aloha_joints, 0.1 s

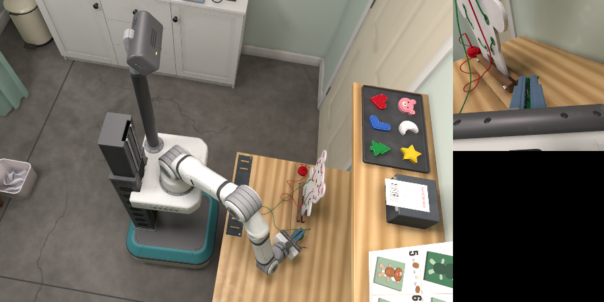R joints 39 53 105 88 74 -157, 609 -166 88, 65 71 -27, 74 -68 0, 5. Torso joints 474. Base. Camera 239 -630 1615, 1 47 -89, 99 11 7
[0.677, 0.921, 1.828, 1.527, 1.296, -2.734, 0.05, 0.474, 0.000, 0.000, 0.000]

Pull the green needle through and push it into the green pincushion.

[0.677, 0.930, 1.824, 1.527, 1.290, -2.738, 0.18, 0.474, 0.000, 0.000, 0.000]
